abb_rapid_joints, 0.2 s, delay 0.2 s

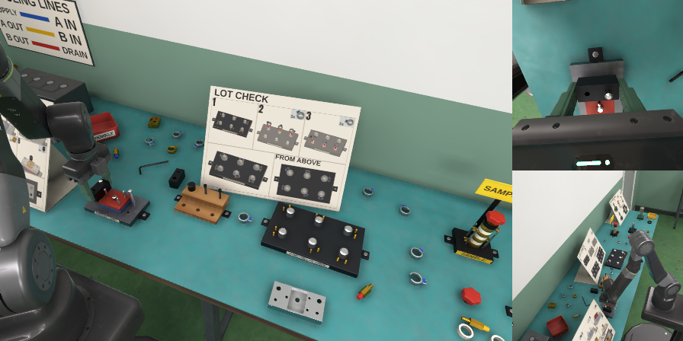R joints -38 41 111 0 28 -52, 393 174 56, 0 0 -100, 100 0 0, 58. Torso joints 482. Base. Camera -40 -415 716, 70 23 -68, 36 -93 5
MoveAbsJ [-37.6,40.8,111.0,-0.3,28.3,-52.3], vmax, fine, tool0;
g_MoveTo 57.9;
Set_torso [482.3];
Set_base [0.0,0.0,0.0];

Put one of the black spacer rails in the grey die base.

MoveAbsJ [-37.6,42.2,111.1,-0.3,26.8,-52.4], vmax, fine, tool0;
g_MoveTo 47.7;
Set_base [0.1,0.3,0.0];
